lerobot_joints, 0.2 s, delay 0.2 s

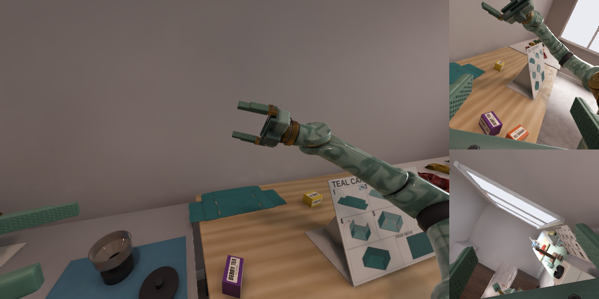R joints 48 82 -11 111 -31 33 -15, 529 -308 451, 62 76 20, 59 -28 -76, 110. L joints 63 42 -25 128 -83 61 -29, 406 51 365, 0 -100 -7, -99 -1 12, 110. Torso joints 237. Base. Head -32 19. Camera 190 -49 514, 80 -50 -32, -53 -85 0
{"right_j1.pos": 47.7, "right_j2.pos": 81.5, "right_j3.pos": -11.4, "right_j4.pos": 111.0, "right_j5.pos": -30.7, "right_j6.pos": 32.6, "right_j7.pos": -15.0, "right_grip.pos": 100, "left_j1.pos": 62.6, "left_j2.pos": 41.9, "left_j3.pos": -25.4, "left_j4.pos": 128.4, "left_j5.pos": -82.8, "left_j6.pos": 60.8, "left_j7.pos": -29.2, "left_grip.pos": 100, "t1.pos": 236.8, "forward.pos": 0.0, "left.pos": 0.0, "turn_left.pos": 0.0, "pan.pos": -31.9, "tilt.pos": 18.7}

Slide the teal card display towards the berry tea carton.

{"right_j1.pos": 51.8, "right_j2.pos": 64.5, "right_j3.pos": -13.4, "right_j4.pos": 101.3, "right_j5.pos": -6.4, "right_j6.pos": -2.8, "right_j7.pos": -32.0, "right_grip.pos": 100, "left_j1.pos": 62.5, "left_j2.pos": 41.9, "left_j3.pos": -25.4, "left_j4.pos": 128.4, "left_j5.pos": -82.7, "left_j6.pos": 60.8, "left_j7.pos": -29.3, "left_grip.pos": 100, "t1.pos": 237.0, "forward.pos": 0.0, "left.pos": 0.0, "turn_left.pos": 0.0, "pan.pos": -31.9, "tilt.pos": 18.7}
